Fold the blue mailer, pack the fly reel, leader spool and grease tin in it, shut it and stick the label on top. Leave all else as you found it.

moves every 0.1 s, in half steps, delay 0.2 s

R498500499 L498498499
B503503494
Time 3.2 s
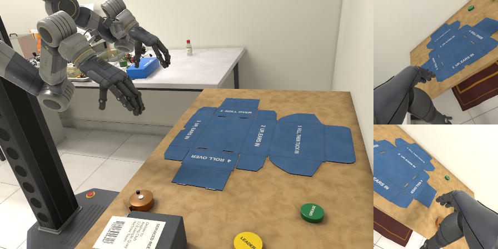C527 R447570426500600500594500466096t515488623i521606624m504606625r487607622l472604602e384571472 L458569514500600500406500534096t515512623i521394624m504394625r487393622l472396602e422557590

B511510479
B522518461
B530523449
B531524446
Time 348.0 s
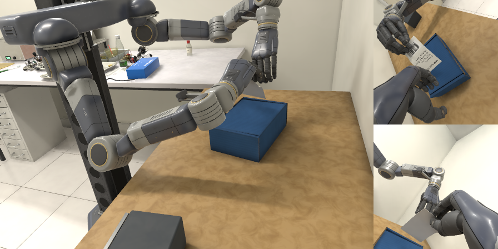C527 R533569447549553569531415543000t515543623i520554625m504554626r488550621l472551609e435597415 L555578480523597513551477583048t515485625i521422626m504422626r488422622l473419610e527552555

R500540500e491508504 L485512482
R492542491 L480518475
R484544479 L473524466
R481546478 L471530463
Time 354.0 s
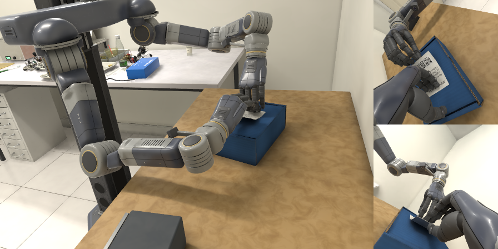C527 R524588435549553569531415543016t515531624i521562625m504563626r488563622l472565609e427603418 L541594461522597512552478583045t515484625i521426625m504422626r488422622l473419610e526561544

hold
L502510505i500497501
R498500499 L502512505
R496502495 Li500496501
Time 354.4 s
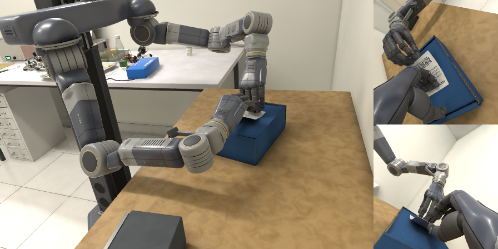C527 R524588435549553569531415543016t515531624i521562625m504563626r488563622l472565609e427603418 L541594461522597512552477583045t515484625i521426625m504422625r488422622l473419610e526560544

R493502492 Li500495501
R492502491 Li500494502
R491498488 Li500493502
R488494484e491494488 Li500492502
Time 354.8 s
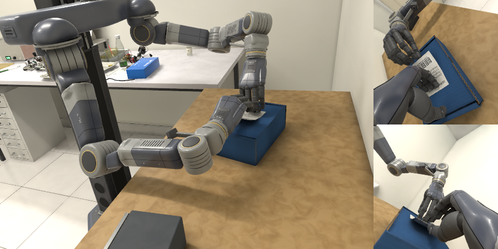C527 R524589434549553569531415543016t515531624i521562625m504563626r488563622l472565609e427603418 L541594461522597512552478583044t515484625i521426624m504423625r488422622l473419610e526561544

R489492487 Li501491501
R494496494 Li501490501
hold
Li501489501
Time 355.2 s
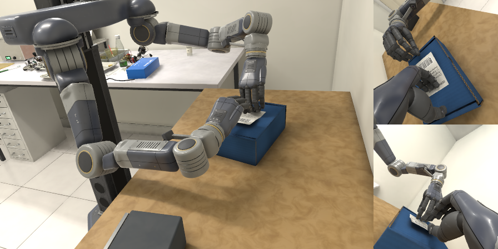C527 R522588431549553569531415543016t515531624i521562625m504563626r488563622l472565609e426602416 L541594461522597512552478583045t515484625i521426625m504422626r488422622l473419610e526561544

hold
Li501488500
Li500487500
R499500497
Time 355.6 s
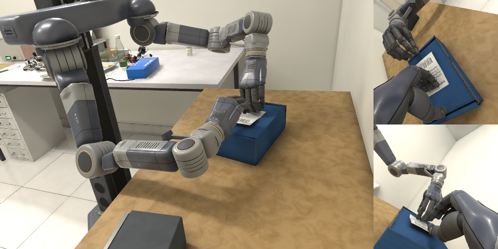C527 R521588431549553569531415543016t515531624i521562625m504563626r488563622l472565609e426602416 L541594461522597512552478583045t515484625i521426625m504422626r488422622l473419610e526561544

Li500487501
Li501487501
Li501486501
hold
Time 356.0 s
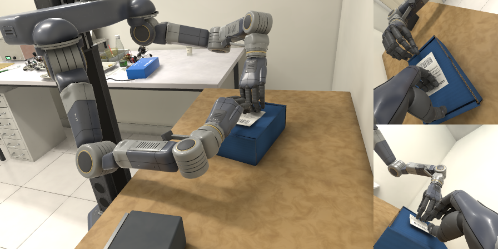C527 R521588431549553569531415543016t515531624i521562625m504563626r488563622l472565609e426602416 L541594461522597512552478583046t515484625i521424625m504422626r488422622l473419610e526561545

hold
Li501485501
R496496495t500495500i500505500m500504500r500505500l500505500 L501512503
R481482473t500487500i500513500m500513500r500513500l500511500 L501504503
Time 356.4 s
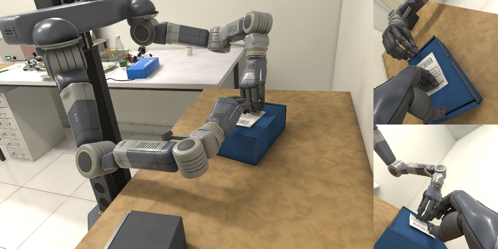C527 R521588431549553569531415543016t515531624i521562625m504563626r488563622l472565609e426602416 L541594461522597512552478583046t515484625i521424625m504422626r488422622l473419610e526561545

R463468452496504502500t500479500i500520500m500519500r500519500l499519500 L498496499i500485501
R451464449488516514500t500475500i500525500m500523500r500524500l500520499 L488492484501502498500
R441464458480528528500t500478500i500521500m500517500r500518500l501517497 L477494471
R433466469473536540500m500514500r500514499 L469500462501502498500i500498500
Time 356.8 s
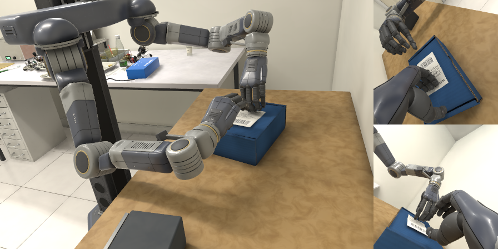C527 R517585425549554568532416543040t515519624i521575625m504575626r488575622l472577610e424601414 L542593461522597513552477582049t515484625i521417626m504422626r488422622l473419609e526560544

R425470478468542544500e432486473 L468508459i500503500
R419474489465544545500l500502500 L478512474i500507500
R416478498468542544500r500501500 L492512491i500505499
R419484509470540541500 L494502494i501502499
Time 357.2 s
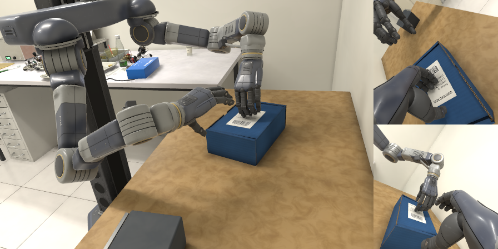C527 R505579417547574547559433546081t515498624i521595625m504594626r488594622l473593607e410600409 L537592454523596513553477582052t515484625i521412626m504422626r488422622l473419610e525559538

R426490513475534536500l500502499 L490492490
R453494510484520523500 L485496482i501500500e498488483
R483498506 L482506478i500501500
L487510486
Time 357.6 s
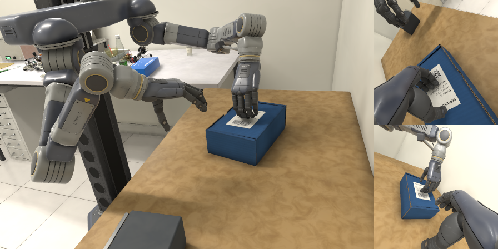C527 R485576416528595511590470532084t515497624i521596625m504596626r488597621l473595607e400594404 L534593450523597513553477582047t515484625i521421625m504422626r488422622l473419609e524559535

L495508497
L495496497
L490488490
L483494481i500497501
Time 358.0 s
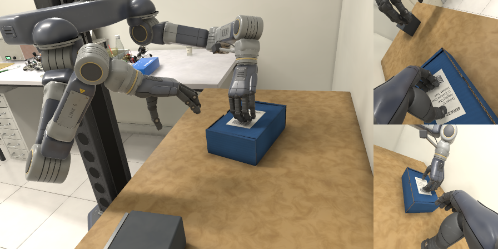C527 R483576416524597508592474531084t515497624i521596625m504596626r488597621l473595607e399593402 L531594447523596513553477582045t515484625i521425625m504422626r488422622l473419609e524558533

L481506480i500500501
L488512489
L497510498
Li500496500
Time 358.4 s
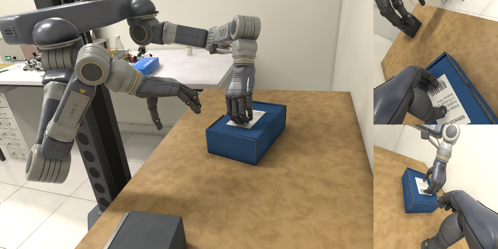C527 R483576416524597508592474531084t515497624i521596625m504596626r488597621l473595607e399593402 L529593443523596513553476582046t515484625i521423626m504422626r488422622l473419609e523558529

Li500495500
Li500494500
Li500493500
Li500492501
Li500491501
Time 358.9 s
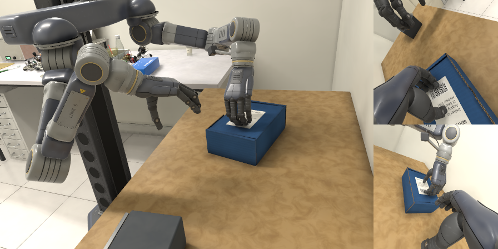C527 R483576416524597508592474531084t515497624i521596625m504596626r488597621l473595607e399593403 L528594442523597512553477582045t515484625i521426624m504422625r488422622l473419609e523558529

R499498502
R498498503 Li500490501
hold
Li500489501
hold
Li501488501
L501488503t500508500i501479500m500492500r500492500l500493500
L499456502t500516500i501470498m500484500r500485500l500489499
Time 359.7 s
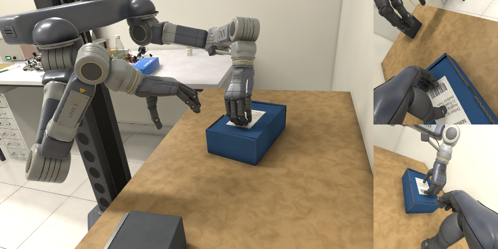C527 R483576416524597508592474531084t515497624i521596625m504596626r488597621l473595607e399593403 L528594443523597512553477582045t515484625i521425625m504422626r488422622l473419609e523558529

L502440505496494502500t500517500i500475497m500484500r500484500l500489498
L505448516487484507500i499496500r500489500l500492497e512486527
L509464533481478510500i499507502l500494498
L516472548480476512500
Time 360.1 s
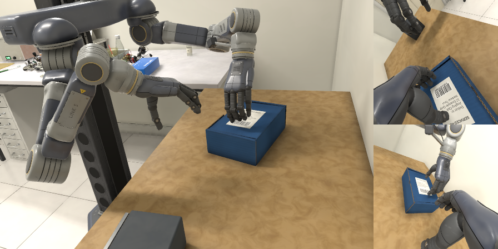C527 R483576416524597509592474531084t515497624i521596625m504596626r488597621l473595607e399593402 L528588442523597512553477582074t515495625i522400624m504411626r488411622l473410609e523555528

R501498503 L521476565479474513500
L524480583479474513500i500502500
L531484600479476513500e492546608
L535486616480476514500e480548613
